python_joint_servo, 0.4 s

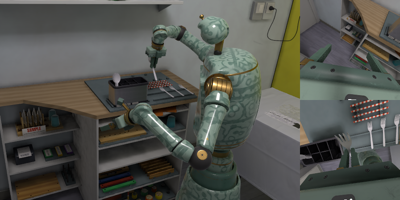R joints 122 46 -89 120 -127 131 -102, 431 -213 221, 13 -16 -98, -80 -60 -1, 8. L joints 17 52 -1 122 -138 69 160, 535 298 92, 71 -41 -57, -49 -87 1, 110. Torso joints 274. Base. Camera 228 1472 782, 11 -90 -42, -99 -15 7
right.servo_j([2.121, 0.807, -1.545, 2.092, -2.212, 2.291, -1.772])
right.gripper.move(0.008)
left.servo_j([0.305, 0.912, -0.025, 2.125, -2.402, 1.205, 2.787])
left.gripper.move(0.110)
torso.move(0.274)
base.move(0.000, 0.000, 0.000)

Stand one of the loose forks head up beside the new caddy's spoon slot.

right.servo_j([2.272, 0.504, -1.704, 1.925, -2.366, 2.360, -1.765])
right.gripper.move(0.007)
left.servo_j([0.305, 0.912, -0.025, 2.124, -2.400, 1.205, 2.785])
